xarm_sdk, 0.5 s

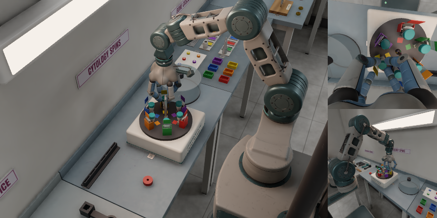R 482 -162 148, 0 0 -100, 63 77 0, 19, tips 0 -18 157, 21 0 158, 0 20 158, -44 0 158. Base. Camera 25 736 1055, 33 -64 -69, -89 -45 -1
arm.set_servo_cartesian([482.5, -161.7, 147.8, -179.8, 0.0, 140.6])
arm.set_gripper_position(103)
arm.move_thumb(0.0, -18.5, 157.4)
arm.move_index(21.0, 0.0, 157.7)
arm.move_middle(0.0, 19.9, 157.6)
arm.move_ring(-44.0, 0.0, 158.0)
base.move(0.0, 0.0, 0.0)

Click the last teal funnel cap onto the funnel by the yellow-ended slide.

arm.set_servo_cartesian([481.7, -161.9, 147.0, -179.8, 0.0, 140.6])
arm.set_gripper_position(222)
arm.move_thumb(0.0, -32.5, 154.4)
arm.move_index(26.0, 0.0, 157.7)
arm.move_middle(0.0, 30.0, 157.6)
arm.move_ring(-44.1, 0.0, 158.0)
base.move(0.1, 0.0, 0.0)
